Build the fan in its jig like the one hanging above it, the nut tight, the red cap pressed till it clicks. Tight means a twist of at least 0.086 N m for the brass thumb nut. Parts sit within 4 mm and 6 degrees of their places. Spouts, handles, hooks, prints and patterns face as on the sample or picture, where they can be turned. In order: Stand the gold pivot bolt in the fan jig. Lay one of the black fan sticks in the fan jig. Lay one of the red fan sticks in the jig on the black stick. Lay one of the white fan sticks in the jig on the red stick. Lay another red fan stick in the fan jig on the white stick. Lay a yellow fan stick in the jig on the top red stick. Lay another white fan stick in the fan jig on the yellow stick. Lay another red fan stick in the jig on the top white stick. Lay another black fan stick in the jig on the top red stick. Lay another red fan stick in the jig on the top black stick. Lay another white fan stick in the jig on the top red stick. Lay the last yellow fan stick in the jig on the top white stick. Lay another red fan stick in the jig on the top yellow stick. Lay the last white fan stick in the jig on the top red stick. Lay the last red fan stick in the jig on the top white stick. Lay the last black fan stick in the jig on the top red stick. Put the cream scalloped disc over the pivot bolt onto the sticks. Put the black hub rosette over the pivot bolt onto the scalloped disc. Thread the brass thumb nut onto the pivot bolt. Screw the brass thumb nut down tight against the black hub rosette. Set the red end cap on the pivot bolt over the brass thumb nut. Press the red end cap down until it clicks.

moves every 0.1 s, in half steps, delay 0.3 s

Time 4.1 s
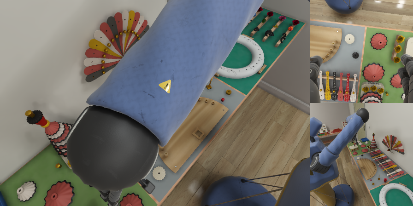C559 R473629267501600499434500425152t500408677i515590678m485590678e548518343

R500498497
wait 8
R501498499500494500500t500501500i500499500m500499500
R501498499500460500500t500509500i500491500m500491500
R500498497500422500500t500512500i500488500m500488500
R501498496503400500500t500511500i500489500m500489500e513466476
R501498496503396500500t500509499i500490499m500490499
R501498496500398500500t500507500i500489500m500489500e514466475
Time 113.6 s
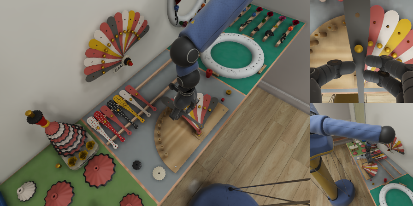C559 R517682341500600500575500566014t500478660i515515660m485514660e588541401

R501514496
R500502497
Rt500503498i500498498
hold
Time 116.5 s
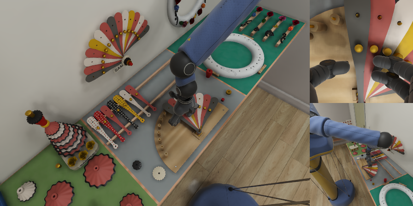C559 R518697341501600500576500565040t500468658i515530660m485530660e587551399

R457444531
R432456545
R412474550
R401488553500498500500
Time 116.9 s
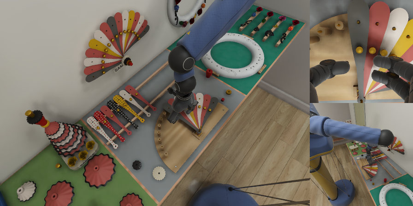C559 R515690344500600500576500565040t500468658i515530660m485530660e587547400

R396494552e438492480
R401500550
R401502550
R406514550501498501500
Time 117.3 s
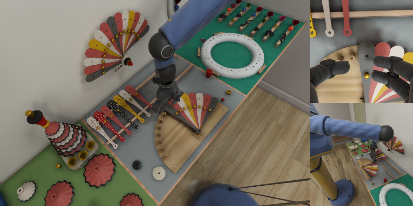C559 R497686355501600499575500566040t500468658i515530660m485530660e579542398

R413524549
R428538546
R440546542503500503500
R462540529
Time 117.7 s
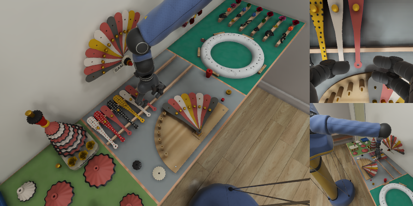C559 R476689366501600499575500566040t500468658i515530660m485530660e565543393

R480526517
R493512507
hold
hold
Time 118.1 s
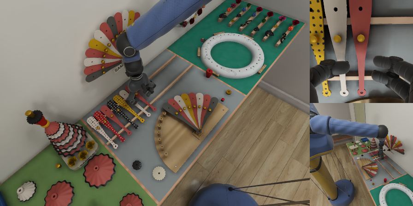C559 R465697374501600499575500566040t500468658i515530660m485530660e555549386

hold
R496508501t500507500i500496500m500496500
R491518506i500495500m500495500
R493520504i500495500m500495500
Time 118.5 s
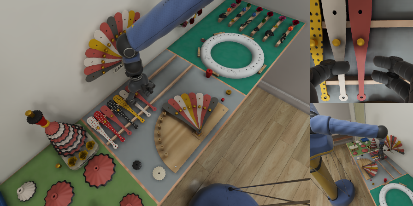C559 R465698375500600500575500566040t500468658i515530660m485530660e554550386

R494514503503500500500t500503500i500495500m500495500
R499508499i500495500m500495500
R500502497t500502500i500495500m500495500
Rt500502501i500495500m500495500
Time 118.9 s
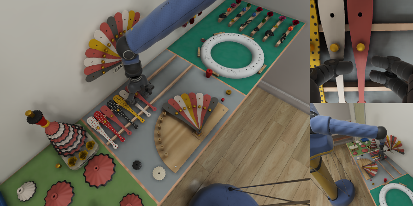C559 R463702376500600500575500566029t500474658i515526660m485526660e553552384

Rt500502501i500495500m500495500
Rt500503501i500495500m500495500
Rt500503500i500495500m500495500
Rt500504500i500495500m500495500
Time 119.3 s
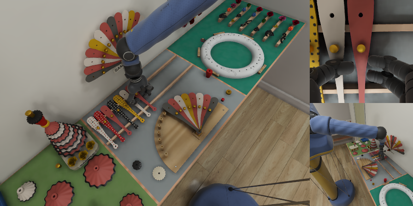C559 R463703376500600500575500566021t500477658i515520660m485520660e552553384

Rt500499500i500500499m500495500
Ri500501500m500498500
Rt500502499i500498499m500499499
Rm500499499
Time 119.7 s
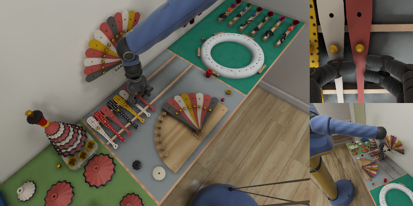C559 R463703376500600500575500566014t500479659i515516661m485515660e552553384

Rt500504499i500497499
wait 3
R503488497
R507474493
R514452486
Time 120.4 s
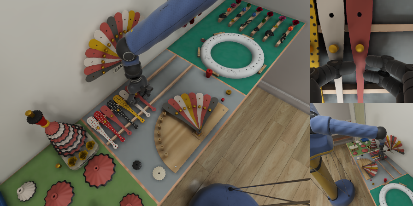C559 R463703376500600501575500566014t500479659i515516660m485514660e552553383

R524432476500498500500
R533416471500496500500
R540412466499494499500
R557426458499492499500e541452530
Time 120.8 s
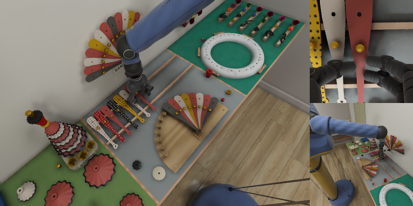C559 R465698375500600501575500566013t500479659i515516660m485514660e554550386

R571446450499492499500e549460530
R582470444499492499500
R588488441497490497500
R589498443499490499500
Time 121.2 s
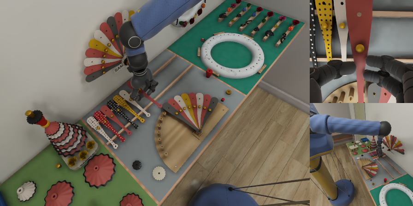C559 R473682369499600501572500569013t500479659i515516660m485514660e563539393

R591500441499490499500
R591498441499490499500
R588498441499490499500
R581500445499492499500e538506510
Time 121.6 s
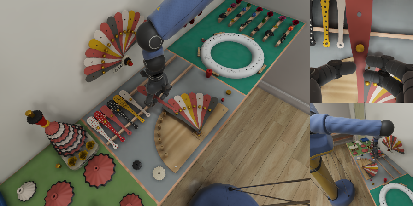C559 R491678357499600501567500574013t500479659i515516660m485514660e574536398

R570504454499494499500e530504507
R550506465
R531504478
R514502489
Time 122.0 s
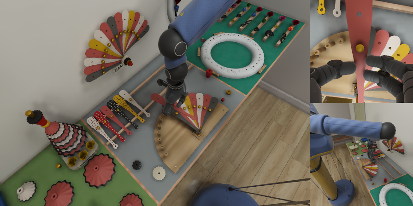C559 R509678346499600500562500578013t500479659i515516660m485514660e584536401

hold
hold
hold
R493496484
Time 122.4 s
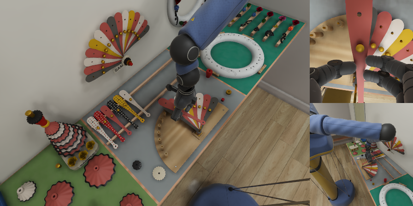C559 R517680341499600500561500579013t500479659i515516660m485514660e587537401

R487496476
R489496477
R494498489
R497506494
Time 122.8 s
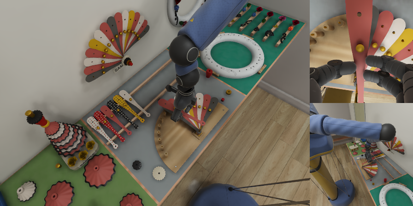C559 R516680339500600500561501579013t500479659i515516660m485514660e586538401

R500512497
R500508497
R500502497
hold
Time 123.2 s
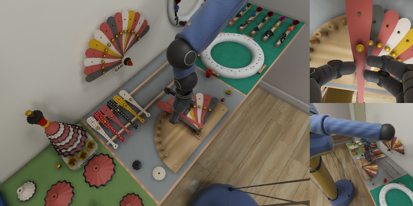C559 R515681337500600500561500579013t500479659i515516660m485514660e583539400

hold
R500514497
R500530497
R501534499
R500526497
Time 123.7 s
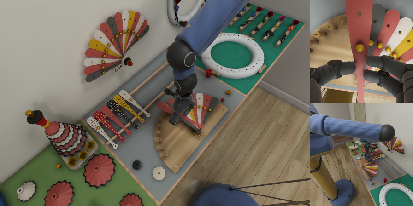C559 R515682337500600500561500579013t500479659i515516660m485514660e583540400

R499512499
Rt500502499i500496498
R501498499
hold
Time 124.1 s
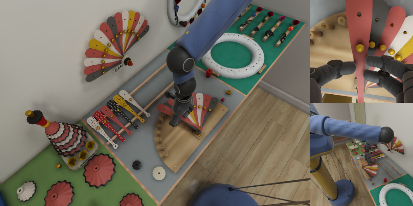C559 R514688337500600499561500579013t500479659i515516660m485514660e583544399

hold
hold
R500508497
R500520497500500497500
